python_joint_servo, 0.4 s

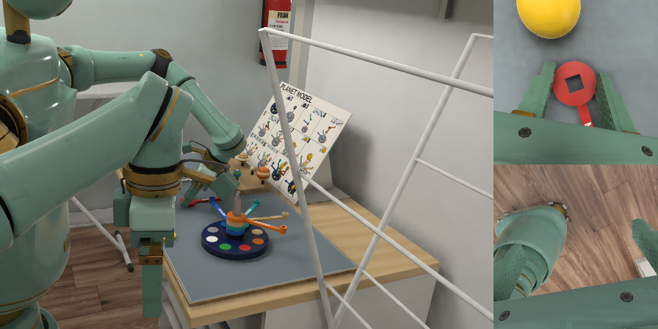R joints 139 88 -109 134 149 -128 93, 338 -367 245, 0 0 -100, 0 -100 0, 110. L joints 102 47 -121 94 136 -102 61, 407 315 25, -49 12 -86, 23 97 0, 42. Torso joints 252. Base. Camera 353 -890 601, 16 92 -36, 99 -15 7
right.servo_j([2.422, 1.543, -1.902, 2.343, 2.606, -2.234, 1.621])
right.gripper.move(0.110)
left.servo_j([1.772, 0.820, -2.120, 1.642, 2.371, -1.781, 1.061])
left.gripper.move(0.042)
torso.move(0.252)
base.move(0.000, 0.000, 0.000)

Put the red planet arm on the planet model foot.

right.servo_j([2.421, 1.544, -1.903, 2.341, 2.605, -2.233, 1.618])
left.servo_j([1.907, 0.736, -2.107, 1.715, 2.479, -1.938, 1.058])
left.gripper.move(0.032)
